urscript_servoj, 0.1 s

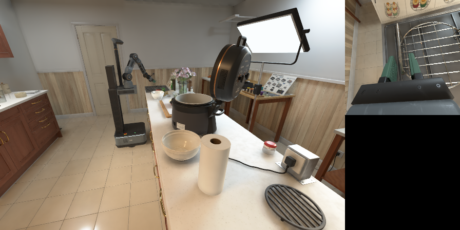R joints -32 22 132 -126 31 153, 490 171 97, 78 -1 -62, -3 -100 -1, 30. Torso joints 568. Base. Camera 204 -2320 545, 21 89 -40, 97 -24 -1
servoj([-0.5507, 0.3797, 2.2982, -2.2037, 0.5495, 2.6749])
rq_move(174)
set_torso([0.568])
set_base([0.000, 0.000, 0.0000])

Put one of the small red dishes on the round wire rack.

servoj([-0.5672, 0.3336, 2.3305, -2.1651, 0.5482, 2.6466])
set_base([0.000, 0.000, 0.0005])
